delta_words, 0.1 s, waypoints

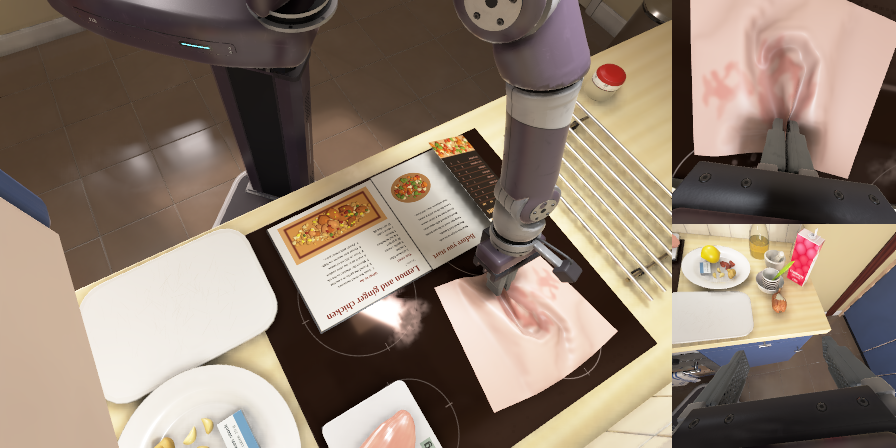R -534 397 308, 8 67 -74, -87 -32 -38, 94. L 303 669 195, 16 95 -28, -88 0 -48, 7. Camera 1600, 2 91 42, 100 -2 0

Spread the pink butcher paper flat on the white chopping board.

R right 0 tipaway 0 L down 3 away 1 tipaway 0 close 3
